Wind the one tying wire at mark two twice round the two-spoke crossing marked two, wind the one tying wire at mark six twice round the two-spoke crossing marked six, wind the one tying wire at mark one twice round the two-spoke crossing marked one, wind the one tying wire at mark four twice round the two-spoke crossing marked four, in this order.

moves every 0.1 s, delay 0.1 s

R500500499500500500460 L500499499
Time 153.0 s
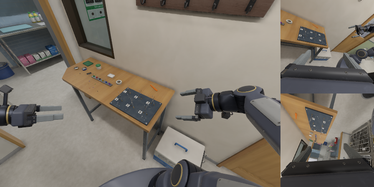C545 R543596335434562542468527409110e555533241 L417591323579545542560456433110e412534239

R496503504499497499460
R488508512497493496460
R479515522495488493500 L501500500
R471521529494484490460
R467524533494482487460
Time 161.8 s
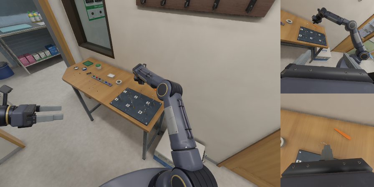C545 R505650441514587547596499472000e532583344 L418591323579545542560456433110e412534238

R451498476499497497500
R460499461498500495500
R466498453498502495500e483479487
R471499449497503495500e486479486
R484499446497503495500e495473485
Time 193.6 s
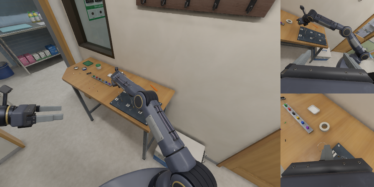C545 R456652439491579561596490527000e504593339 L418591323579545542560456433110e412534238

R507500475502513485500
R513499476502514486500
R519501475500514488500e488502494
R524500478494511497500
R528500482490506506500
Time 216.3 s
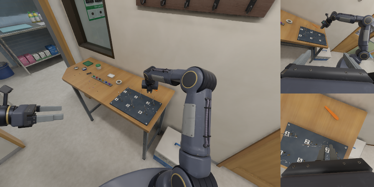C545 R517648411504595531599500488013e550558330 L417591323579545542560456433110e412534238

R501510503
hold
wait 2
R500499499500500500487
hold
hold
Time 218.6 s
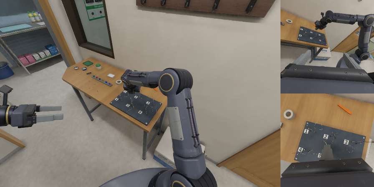C545 R488642407511591540597499476000e529557328 L418591323579545542560456433110e412534238

R529474519
R530483523
R529493528501500500500
R527504532502500500500
R524514533503500500500
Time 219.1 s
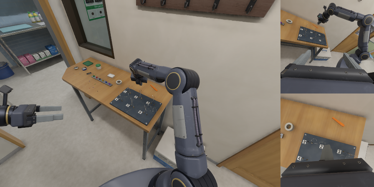C545 R502633419510591541597500476000e536558330 L417591323579545542560456433110e412534238

R519522530504500499500
R514528526506500498500
R504533520508500498500
R493535515509500498500
R485531509508500498500
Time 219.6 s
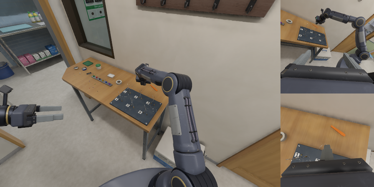C545 R508647433512586549597500476000e535568338 L418591323579545542560456433110e412534238

R484522505506500499500
R488514502504500499500
hold
R500500499501500500500
R501499499
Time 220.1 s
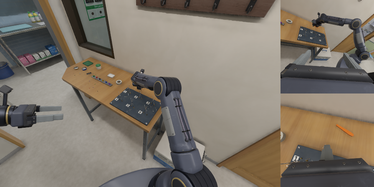C545 R503656435514582555597500475000e527574340 L418591323579545542560456433110e412534238

hold
hold
R499490499499499501500
R497480498497498501500
R491469496495496501500
R484466492494494501500
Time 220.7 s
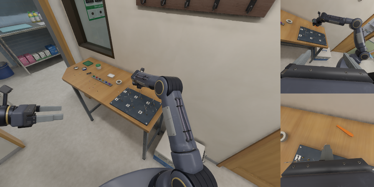C545 R502652435513583554597500477000e528573339 L418591323579545542560456433110e412534238

R475471485494492501500e502494497
R469479479493490501500
R469492474493486500500
R473503472494484499500
R477517472494483498500
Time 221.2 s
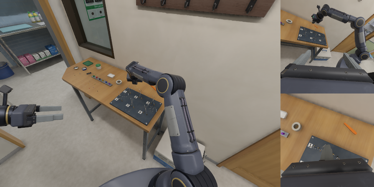C545 R489640428504589546600499493000e529569337 L418591323579545542560456433110e412534238

R482528476494484497500
R489536480494487497500
R496536480495490498500
R506525473498496499500
R515512466499501500500
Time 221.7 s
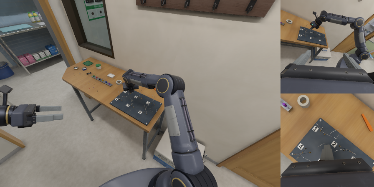C545 R481654416497593537598495518000e529570338 L418591323579545542560456433110e412534238

R523501465501507501500
R529498470502512502500
R531497479502516502500e510479484
R532497487503519503500e508484487
R531497494504519502500
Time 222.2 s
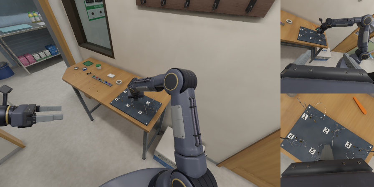C545 R492657401501592539600497504000e535558330 L418591323579545542560456433110e412534238

R532496498504519501500
R531496504503518500500
R532496510503518500500
R531496520503514500500
R528496528503510499500
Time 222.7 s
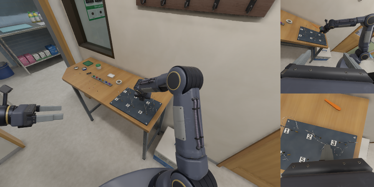C545 R508655402513590542596500472000e535553326 L418591323579545542560456433110e412534238

R522496528
R513497521501502500500
R506498511
hold
R501499499
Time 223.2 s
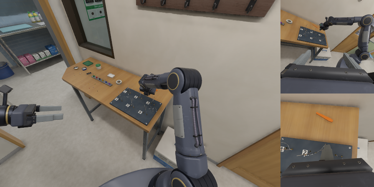C545 R517654413517589543593500463000e537558330 L418591323579545542560456433110e412534238

R501499499
R501499499500500500534
hold
hold
hold
hold
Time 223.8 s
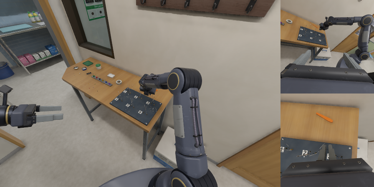C545 R517654413517588543593500463008e537558330 L418591323579545542560456433110e412534238

hold
R500498499
R499491498
R499481496
R499470496
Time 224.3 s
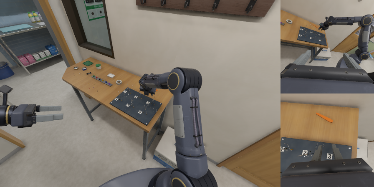C545 R517653413517588543593500463034e537557330 L418591323579545542560456433110e412534238

R500465498
R500474499
R501490499
hold
hold
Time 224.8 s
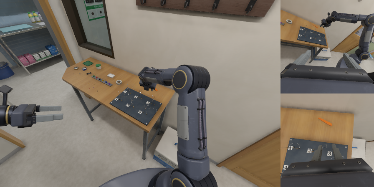C545 R517641412517588543593500463034e540552326 L418591323579545542560456433110e412534238

hold
hold
R502493491500498501478
R504488482500496502500
R507487468500495502500
R509491458499495502500
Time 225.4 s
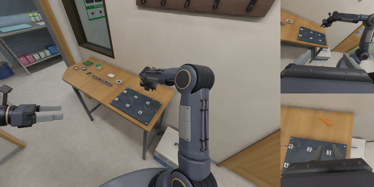C545 R517639409515589544594501465032e542550322 L418591323579545542560456433110e412534238

R510494452499495502500e524479470
R510497451499495503500
R511500451499496503500
R511503451499496502500
R510506452499495502500
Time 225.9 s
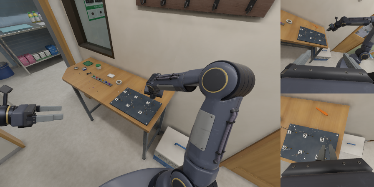C545 R522637386507589544596505474012e553539306 L417591323579545542560456433110e412534238

R510509454499495502500
R508512465499495503500
R505515479499495503500
R503522496499496502500
R501528507
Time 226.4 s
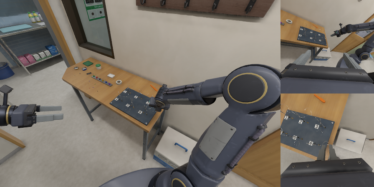C545 R526642367500590544598509482012e559535296 L417591323579545542560456433110e412534239

R500526511
R500520509
R500510505
R501503501
hold
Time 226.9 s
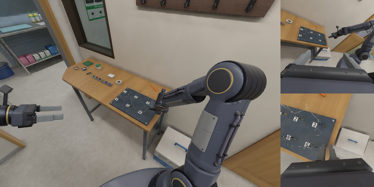C545 R526653371498590543598510484012e554539305 L417591323579545542560456433110e412534238

hold
R500500500500500500488
hold
hold
hold
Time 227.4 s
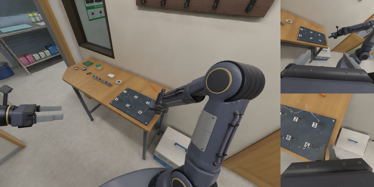C545 R526653371498590543598510484004e554539306 L417591323579545542560456433110e412534238

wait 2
R501499500
R503499507
R504499515501500499500
R502499525502501498500
R498499532503501496500
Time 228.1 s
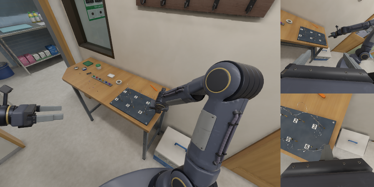C545 R527653373498590543598510484000e554539307 L417591323579545542560456433110e412534239

R492499534503501495500
R486499532503500495500
R479499527503500495500
R475499523503500496500
R478498515503501497500
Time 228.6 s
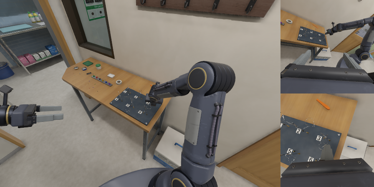C545 R521653390506588547599502483000e546545317 L417591323579545542560456433110e412534238

R482499509
R490499503
hold
hold
hold
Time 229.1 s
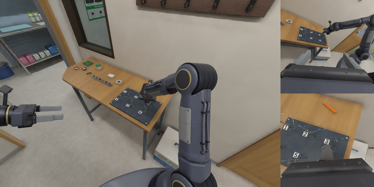C545 R514653395509587549598500482000e539547320 L418591323579545542560456433110e412534238

R496498502501498500500
R491496505501495500500
R485494506502492500500
R483494506502491500500e502503503
R482495503502491500500e501503503
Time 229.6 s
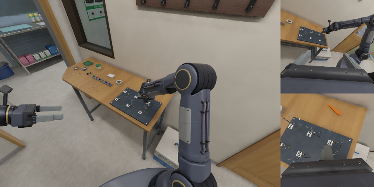C545 R509651397505586551600500490000e539547320 L417591323579545542560456433110e412534238

R487496501502493500500
R493497500
hold
hold
hold
R495500498500495497500
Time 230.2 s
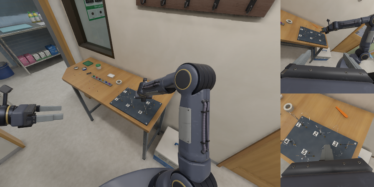C545 R505650398501585553600500498000e539548320 L418591323579545542560456433110e412534238

R488500496500490494500
R483500493499486491500
R481500491499485490500
R481500489499484490500
R481501488499483490500
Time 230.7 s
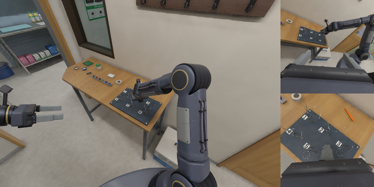C545 R498651396501585552598489515000e537548321 L418591323579545542560456433110e412534238

R483501485499483490500
R484502483499483489500
R486502481499484489500
R487502480498484490500
R490502479498483490500
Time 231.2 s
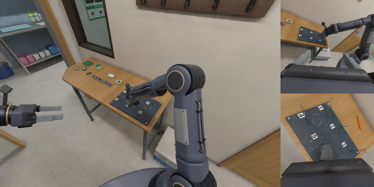C545 R489652387502586551584471546000e533548321 L418591323579545542560456433110e412534238

R493501479498483490500
R495501477498483490500
R497501477497484490500
R499501476497483490500
R502501476497483490500
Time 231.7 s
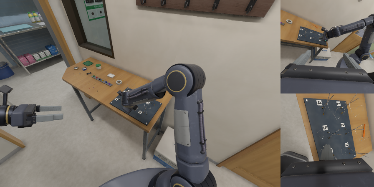C545 R486652378503587548563461567000e532547319 L418591323579545542560456433110e412534238

R504500476497483490500
R507500477497483490500
R509501478497483491500
R511501479497483491500
R513501480496483491500
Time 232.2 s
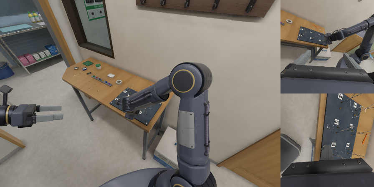C545 R488653365504589545528456585000e534544316 L418591323579545542560456433110e412534238

R515500482496483491500
R517500484497483492500
R519500485497483492500
R520501488496483492500
R522501489496483491500
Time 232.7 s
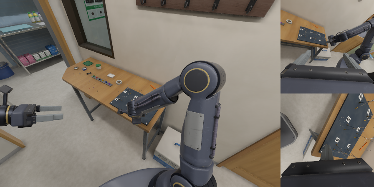C545 R496653357505591541494460591000e540542312 L417591323579545542560456433110e412534238

R523501492496482491500
R522500494497482492500
R523500497497482493500
R523500499497482493500
R523500502497483492500
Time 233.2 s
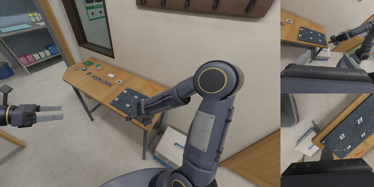C545 R507654354506593537460468586000e549540310 L417591323579545542560456433110e412534238

R521500504497482492500
R521500506497482493500
R520500508497482493500
R519500510498482493500
R517500511498481493500
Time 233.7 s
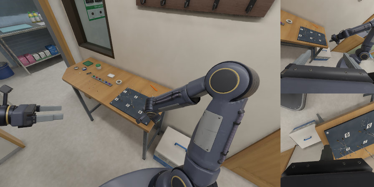C545 R518654357507594533431480570000e556540308 L417591323579545542560456433110e412534238

R515499513498481493500
R514499514498481493500
R512500515498482494500
R511500516498482494500
R508500515498483494500
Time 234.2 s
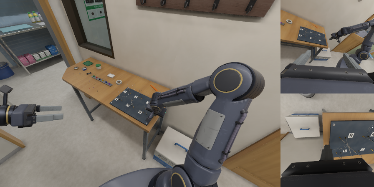C545 R525655365507594532411491544000e561542309 L417591323579545542560456433110e412534238

R505500512499486495500
R503499507500492497500
hold
hold
hold
R500500499500500500522
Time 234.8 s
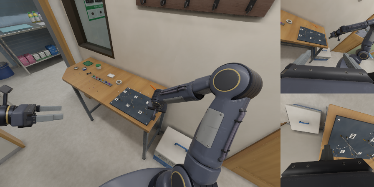C545 R527654369507594532404497529000e562544311 L417591323579545542560456433110e412534238

hold
hold
hold
hold
hold
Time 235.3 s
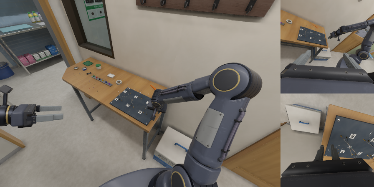C545 R526655369507594532404498529022e562544311 L417591323579545542560456433110e412534238

R500498499
R500492497
R499483494
R499471493
R499464493
R500473496
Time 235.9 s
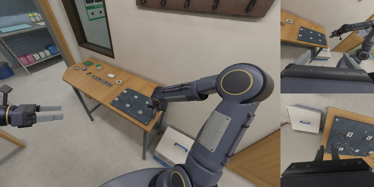C545 R526646367507594532404497529022e563541306 L417591323579545542560456433110e412534238

hold
hold
hold
R501499499
R499499499
R491499502
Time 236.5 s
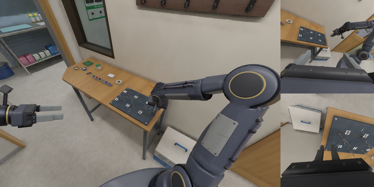C545 R526642367507595532404498529022e565539302 L417591323579545542560456433110e412534238

R484499505
R487500504
hold
hold
hold
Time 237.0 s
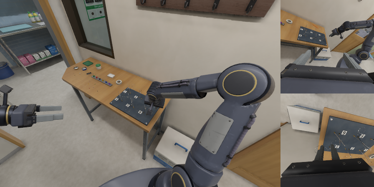C545 R521642368507595532404498529022e563540305 L417591323579545542560456433110e412534238

R505502498
R510506498
R514511498
R515515498
R514520499
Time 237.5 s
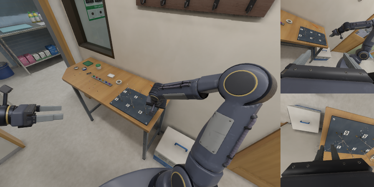C545 R524644368507594532404498529022e563540305 L417591323579545542560456433110e412534238

R509521501
R505518501
R503514501
R502507500
hold
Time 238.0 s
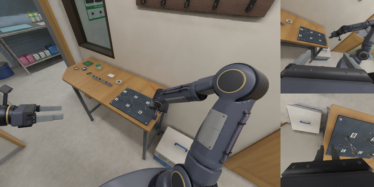C545 R528653368507595532404498529022e563543309 L417591323579545542560456433110e412534238

hold
hold
R502491502
R503482506
R503473511
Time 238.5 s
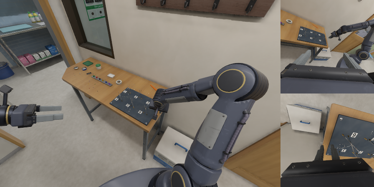C545 R529652369507594532404498529022e563543309 L417591323579545542560456433110e412534238

R502469515
R501473515
R501480512
R501490507
hold
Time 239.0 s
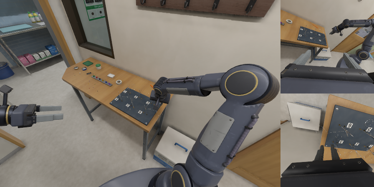C545 R530640376507595532404498529022e565541305 L417591323579545542560456433110e412534238

hold
hold
hold
hold
R500499499
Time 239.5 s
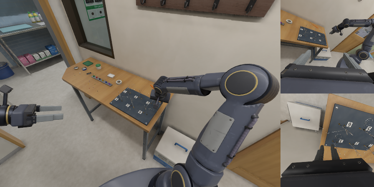C545 R530640376507595532404498529022e565541305 L417591323579545542560456433110e412534238

hold
hold
hold
hold
hold
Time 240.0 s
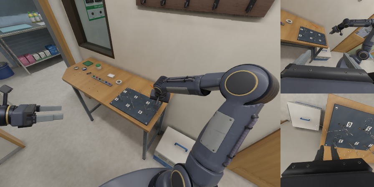C545 R530640376507594532404498529022e565541305 L417591323579545542560456433110e412534238

hold
hold
hold
hold
hold
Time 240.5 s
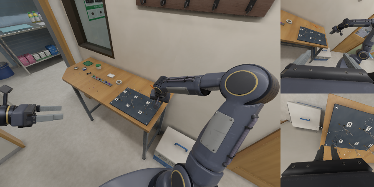C545 R530640376507594532404498529022e565541305 L417591323579545542560456433110e412534238

hold
hold
hold
R498499501501509503491
R495498504502519507500
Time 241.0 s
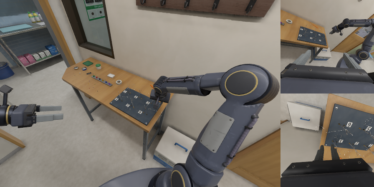C545 R530640376507594532405497530022e565541305 L417591323579545542560456433110e412534238

R491498508503529510500e495503508
R488498511505535512500
R486499513506539514500
R485500513506540515500
R485501514507540515500
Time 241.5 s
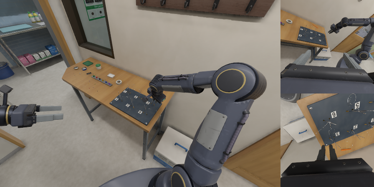C545 R524639382507594535438477575013e562542309 L417591323579545542560456433110e412534238

R484502515507539515500
R484502516508539516500
R484504516508539517500
R484505515509538517500
R485505515509538518500
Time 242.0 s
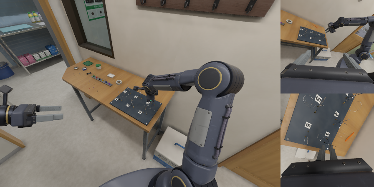C545 R517641389508591541501459591013e553544314 L417591323579545542560456433110e412534238

R485506516510537519500
R485508516510537520500
R486509515511536520500
R487510514511536521500
R488511513512535523500
